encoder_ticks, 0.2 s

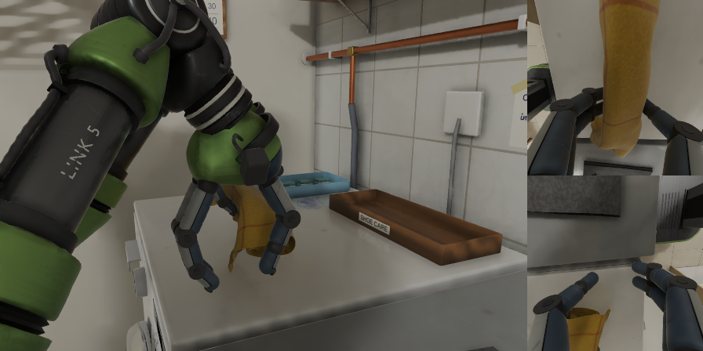R joints -47 26 109 -29 -104 -147, 470 125 86, 0 0 -100, -100 1 0, 45, tips 0 -32 146, 12 31 147, -12 31 147. L joints 16 18 123 12 -101 168, 540 329 90, 2 0 -100, 100 -4 2, 36, tips 0 39 145, 12 -14 146, -12 -15 146. Torso joints 522. Base. Camera 363 -229 257, 35 91 -21, 93 -36 -1
1511,2348,3285,1717,868,370,45,0,-32,146,12,31,147,-12,31,147,2231,2258,3443,2187,895,3964,36,0,39,145,12,-14,146,-12,-15,146,522,0,0,2048

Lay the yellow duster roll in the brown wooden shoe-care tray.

1511,2348,3285,1718,868,370,45,0,-31,146,12,30,147,-12,32,147,2218,2338,3357,2189,924,3961,22,0,25,142,12,-4,142,-12,-5,143,522,0,0,2048
